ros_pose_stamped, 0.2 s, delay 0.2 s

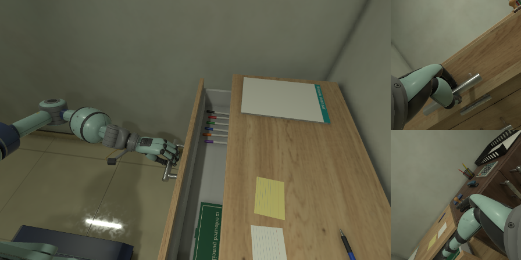R 545 -66 919, 56 82 -11, 81 -57 -10, 96, tips 15 -12 123, 21 106 124, 4 106 125, -13 107 122. L 553 425 691, 59 0 -81, -81 0 -59, 7, tips 16 -35 123, 20 -57 124, 3 -58 124, -12 -60 121. Camera 709 25 1352, -11 65 -76, 99 15 -1
right_pose: {position: {x: 0.5449, y: -0.0658, z: 0.9193}, orientation: {x: -0.676, y: -0.313, z: -0.573, w: 0.341}}
right_gripper: {position: 0.0960}
right_thumb: {thumb_x: 0.0149, thumb_y: -0.0120, thumb_z: 0.1231}
right_index: {index_x: 0.0211, index_y: 0.1056, index_z: 0.1242}
right_middle: {middle_x: 0.0039, middle_y: 0.1063, middle_z: 0.1253}
right_ring: {ring_x: -0.0126, ring_y: 0.1067, ring_z: 0.1216}
left_pose: {position: {x: 0.5534, y: 0.4252, z: 0.6909}, orientation: {x: -0.670, y: 0.674, z: -0.220, w: 0.217}}
left_gripper: {position: 0.0072}
left_thumb: {thumb_x: 0.0159, thumb_y: -0.0350, thumb_z: 0.1231}
left_index: {index_x: 0.0204, index_y: -0.0568, index_z: 0.1242}
left_middle: {middle_x: 0.0034, middle_y: -0.0575, middle_z: 0.1241}
left_ring: {ring_x: -0.0123, ring_y: -0.0601, ring_z: 0.1208}

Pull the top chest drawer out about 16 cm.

right_pose: {position: {x: 0.5445, y: -0.0662, z: 0.9198}, orientation: {x: -0.676, y: -0.313, z: -0.574, w: 0.341}}
left_pose: {position: {x: 0.5398, y: 0.4254, z: 0.6941}, orientation: {x: -0.675, y: 0.672, z: -0.217, w: 0.214}}
left_gripper: {position: 0.0000}
left_thumb: {thumb_x: 0.0158, thumb_y: -0.0470, thumb_z: 0.1191}
left_index: {index_x: 0.0204, index_y: -0.0527, index_z: 0.1225}
left_middle: {middle_x: 0.0045, middle_y: -0.0569, middle_z: 0.1240}
left_ring: {ring_x: -0.0122, ring_y: -0.0583, ring_z: 0.1199}
